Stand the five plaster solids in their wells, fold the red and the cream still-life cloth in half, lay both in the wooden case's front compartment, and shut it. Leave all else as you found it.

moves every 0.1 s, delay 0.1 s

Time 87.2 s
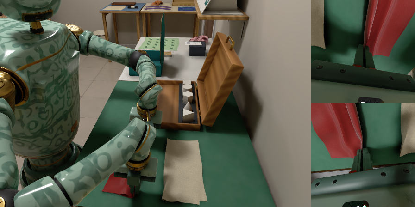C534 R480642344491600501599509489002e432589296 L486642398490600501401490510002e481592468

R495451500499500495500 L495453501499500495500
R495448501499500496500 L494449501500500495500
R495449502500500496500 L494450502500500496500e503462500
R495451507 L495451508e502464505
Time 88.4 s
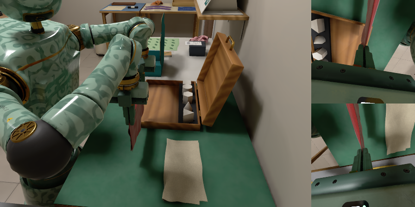C534 R477603374500600499599500490002e453562312 L483605428501600499401501510002e481565503

R503500564 L503502564
R502501564e526499556 L503501564
R502501563 L503501563
R502501561 L503501561
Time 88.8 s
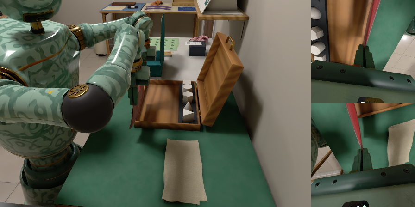C534 R478603403499600499599501490002e466559335 L484606458501600499401501510002e470568527

R502501557 L503502557
R502500545 L502501546
R501500531e503504529 L501501533
R501500516 L500500517
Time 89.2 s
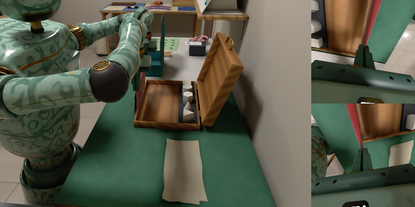C534 R479603427499600499599501490002e471558357 L485606481500600499401500510002e454570544

R500501505501500499500 L500500505
R500500500
hold
hold
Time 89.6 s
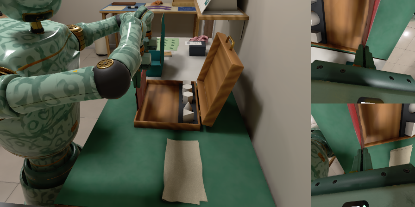C534 R479604431500600500599500490002e471559361 L485606485500600500401500510002e451570546

hold
hold
hold
hold
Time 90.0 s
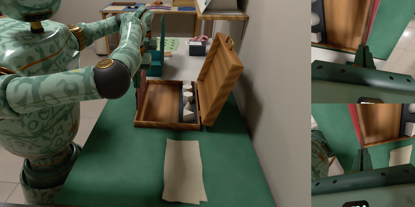C534 R479603431500600500599500490002e471559361 L485606485500600500401500510002e451570546

hold
R505511501 L505507501
R511523501 L511516501
R517528500 L517523500
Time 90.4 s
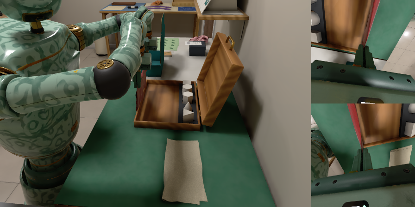C534 R480605431500600500599500490002e471560361 L486607485500600500401500510002e451571546

R521527499 L520525499
R521526498 L521526498e509520491
R521526497 L522526497
R522527497 L522527497
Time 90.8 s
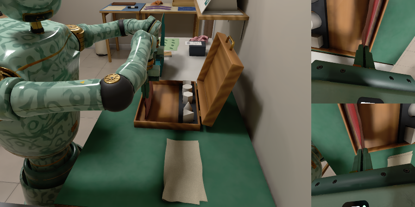C534 R488617431499600500599501489002e472570362 L494618485499600500401499510002e454578544

R522527498 L522527497
R521527498 L521527497
R521526498 L521527498
R521526498 L521527497
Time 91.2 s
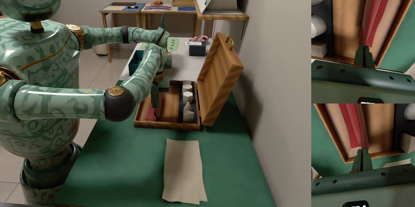C534 R498629430499600500599501489002e471580364 L504629484499600500401499510002e458585539

R521525498e496522509 L522525497
R521519497 L521519497
R519511497 L519511498
R511504498 L511504499
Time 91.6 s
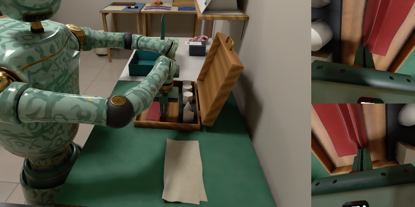C534 R507639429499600500599501489002e470588368 L513640483499600500401499510002e462592534

L504501499
hold
R500500500
hold
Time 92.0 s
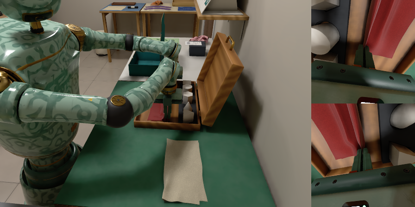C534 R510640428500600500599500489002e470588369 L516641483500600500401500510002e463593532

R500500500500500500528 L499500500500500500527
R500500500
L500500500
hold
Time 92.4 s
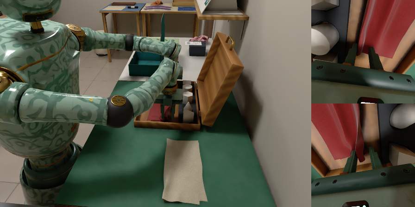C534 R510641428500600500599500489030e470588369 L516641483500600500401500511029e463593532

R499498500 L499498500
R500489500 L499489500
R500478500 L499477500
R499472492 L495469496
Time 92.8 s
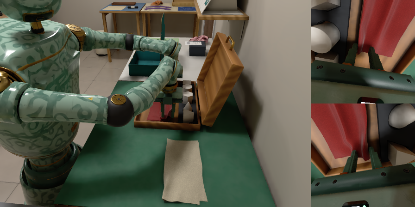C534 R510638428500600500599500489030e470587369 L516638483500600500401500510029e463592532

R497472482500500500503 L487468491
R496483464 L474473481
R494496447500500499503 L460480470500500500500
R493504436 L457486459500500499500
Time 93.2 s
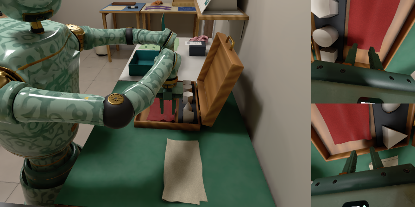C534 R509629418501600500599499489035e471582360 L508627477501600500401501510029e464585533

R493505434 L462490450500500499504
R493505434499500500500 L475497443
R492506434499500499505 L489503437500500500503e530503452
R492506433 L501508435500500499500e529508444
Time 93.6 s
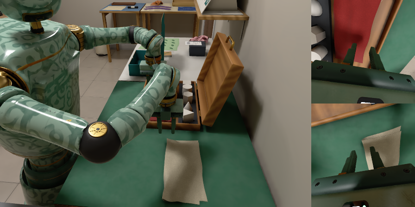C534 R506631390503600500599497489040e466584335 L495624456503600500401502510036e470581526

R493506433500500499500 L507510435499500499500e524509441
R493505434 L512511436499500499500e518509440
R492505434499500499504 L513511436499500498505e512510439
R492506439 L513512436e506512438
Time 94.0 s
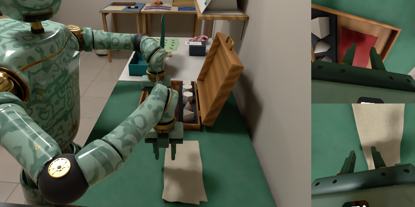C534 R504633363505600500599495489044e453587313 L500628429503600501401503510041e481584501

R493508446 L513512436499500498500
R496512462 L512513441
R497516479500500500500 L511514449
R498512492 L507516465
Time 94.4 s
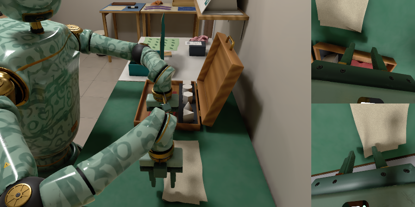C534 R502637343506600500599494490044e441589302 L505633403505600501401505510041e483587474

R499505498 L504518481498500498503
L502513492
L501506498499500499500
hold
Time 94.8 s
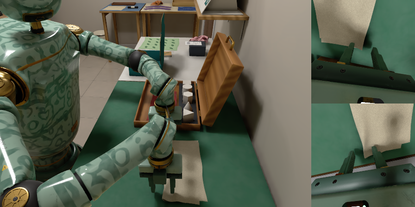C534 R501640341506600499599494490044e439590301 L507640396506600500401506510044e480591464

hold
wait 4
R500499501
hold
hold
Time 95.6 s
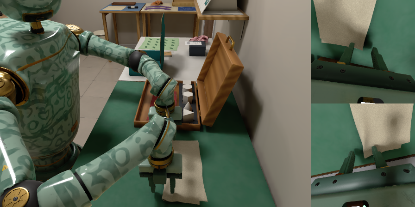C534 R501640342506600499599494490044e440590301 L507640396506600499401506510044e480591464

L499499500
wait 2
R503503498 L503503501
R507508495500499500500 L506508501500499500500
R506511495 L505512501
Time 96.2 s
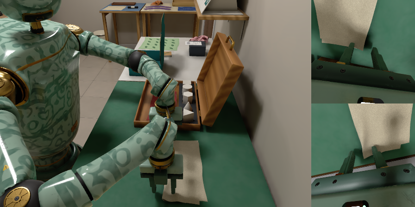C534 R502641341506600499599494490044e440591302 L508641396506600500401506510044e480591464

R502512497 L502512500
R499508500 L499507500
L499502500
hold
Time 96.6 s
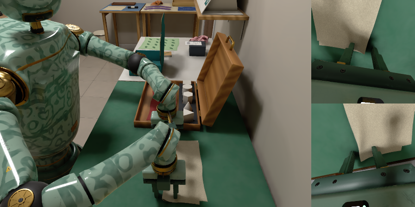C534 R504644340506600499599494490044e440593302 L509645396506600500401506509044e479594463

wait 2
L500501500
L500502500
L500503500
L500503500
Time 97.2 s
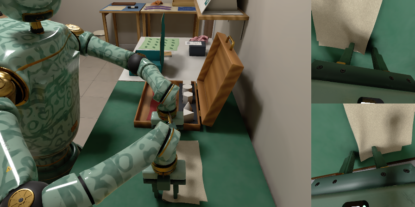C534 R504644340506600499599494490044e440593302 L509645396506600500401506509044e479594463

hold
hold
R500503500500500499491 L500503500500500499491
R502503500500500498482 L502503500500500498482
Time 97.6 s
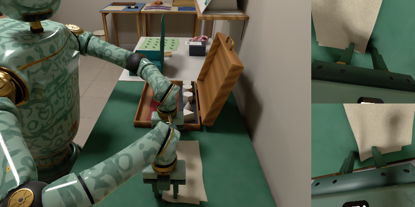C534 R504644340506600499599494490044e440593302 L509645396506600500401506509044e479594463

R503503500 L503503500500500498500
R505503500499500498490 L505503500500500498490
R507503500 L507503500
R505502500500500498492 L506503500500500498492
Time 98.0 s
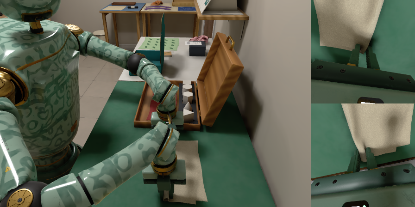C534 R505644340508600499599492491016e440593302 L510645396508600500401508510017e479594463

R506502499500500498492 L506502500
R506501499500500499494 L506502500500500499495
R507501499500500500494 L508502500500499499495
R508500499500500500495 L509504501
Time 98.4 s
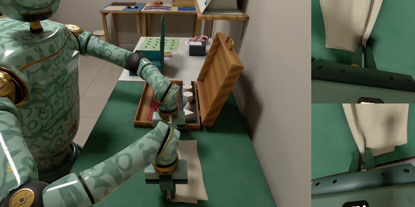C534 R506644340510599499599490491010e440593303 L511644395510599499401510510006e479594462

R506500499500500499495 L508505502
R503500500500500499495 L504505503501500500500
hold
hold
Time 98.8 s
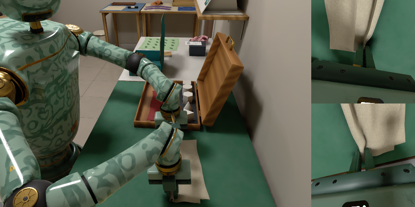C534 R508644340511599499599489491010e441594304 L513644395510599498401510510004e479593461

hold
hold
R502487500500500502500 L504491503501499501500
R503473499500500504500 L505477503501500503500
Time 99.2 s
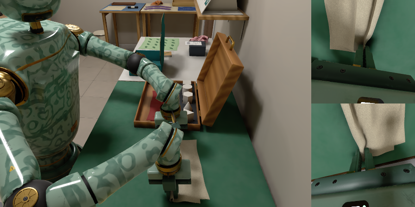C534 R508644340510599499599490491010e441594304 L513644395510600499401510510003e479593461

R504460499500500505500 L505461501501500504500
R503453499500501505500 L503453500501500505500
R504450499500501505500 L504449500501500505500
R504450500500500505500 L504450501501500504500
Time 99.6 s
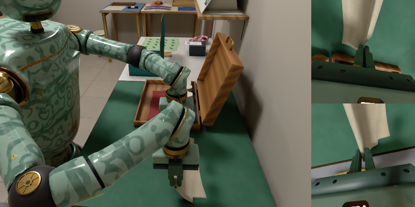C534 R510626339504600500599496490010e446585305 L516627395503600499401503510003e480584459

R503451505 L503451505
R500453512 L501454512500501501500
R493465528 L495465529
R487478544 L487478545
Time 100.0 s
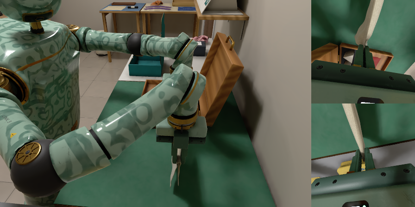C534 R511606343501600500600499490010e450571308 L517607399500600500401500510003e481571458

R482490554 L482491556
R479497558 L480497559
R478500559 L478500559
R478501559e517495524 L478501560
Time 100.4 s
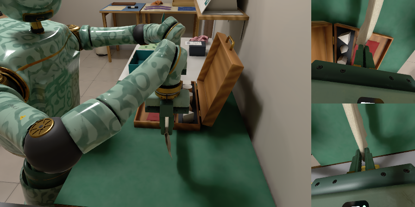C534 R503603366500600500600500491010e455565314 L509603421501600499401501510003e484568484

R478501560e518495528 L478502560
R478501559e518493532 L479502560
R478501559e518493536 L479501560
R478501559e517494539 L479501559
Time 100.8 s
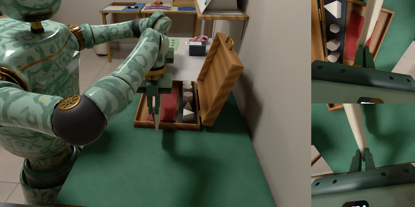C534 R494603390500600499600500491010e462561326 L500604446501600499401501510003e479569510

R479501559e515493542 L479502559
R479501559501500499500e513493546 L479501559
R479501558e510494546 L479501558
R480501553e507496545 L480501553
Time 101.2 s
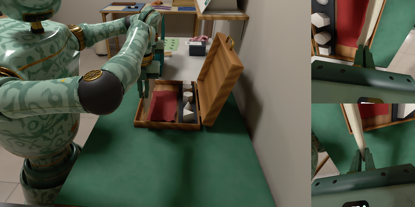C534 R485603415500600499600500490010e469558344 L491604471500600499401501510003e466570532

R484501542e504498537 L484501542
R488501529 L489501530502500500500
R494501515 L494501515
R498500505 L498500505
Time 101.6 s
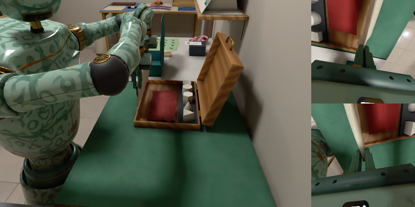C534 R479604431500600499600500490010e470556360 L485604487501600500401501510003e451571546

hold
hold
hold
hold
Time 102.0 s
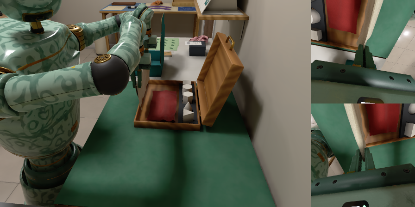C534 R479604431500600500600500490010e470556361 L485604487500600500401500510003e451570547

hold
R505510499 L505510499
R510520499 L510520499
R516525498 L516526498
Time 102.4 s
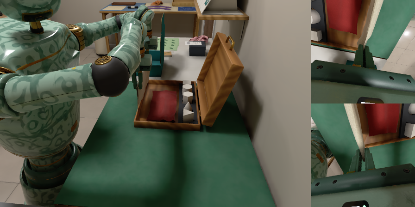C534 R481606431500600500600500490010e471557361 L486607487500600500401500510003e451571546

R520525498 L520526498
R522526497 L522526497
R523526497 L523526498
R522527498 L523526497
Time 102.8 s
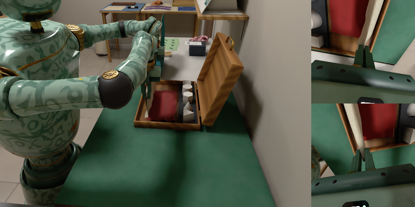C534 R490617430500600500600500490010e472566361 L495618486500600501401500510003e454578544

R521527498 L522527498e508523489
R521527498 L521527498e507522489
R521527498 L521528497
R521527498 L522527497
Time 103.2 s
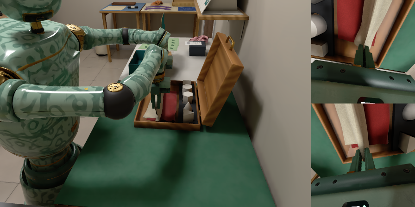C534 R499629429500600500600500490010e472576363 L505630485499600501401499510003e458586539

R522525498 L522526497499499499500
R521519498 L521519498
R518512498 L519511498500500499500
R511505498 L511505499
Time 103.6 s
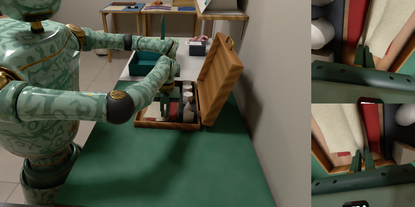C534 R508639428500600500600500490010e471583367 L514639484499600500400499510003e461593534

R504501499
R500499500500500500500 L500500500
hold
hold
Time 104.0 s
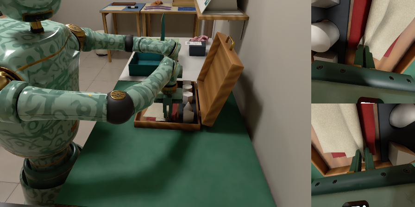C534 R510640428500600500600500490010e471584368 L516640484500600500401500510003e462594532

R491490501 L491490501
R482480502 L482479503
R476472502 L476472503
R473470502 L473470503
